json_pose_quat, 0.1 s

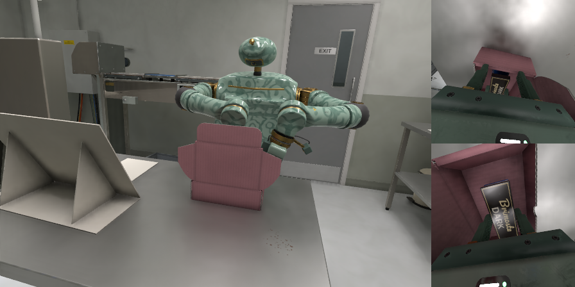R 566 -3 62, -1 0 -100, -100 -3 1, 49. L 562 101 79, 1 -30 -95, 100 2 0, 62. Base. Camera 1331 143 400, -93 -24 -28, -27 96 4
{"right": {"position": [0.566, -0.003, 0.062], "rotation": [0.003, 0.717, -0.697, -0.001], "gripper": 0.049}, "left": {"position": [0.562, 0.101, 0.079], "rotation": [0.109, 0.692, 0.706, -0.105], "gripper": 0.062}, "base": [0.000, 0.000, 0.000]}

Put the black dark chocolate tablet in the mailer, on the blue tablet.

{"right": {"position": [0.568, -0.003, 0.043], "rotation": [0.002, 0.717, -0.697, -0.002], "gripper": 0.039}, "left": {"position": [0.563, 0.101, 0.068], "rotation": [0.107, 0.692, 0.707, -0.102]}}
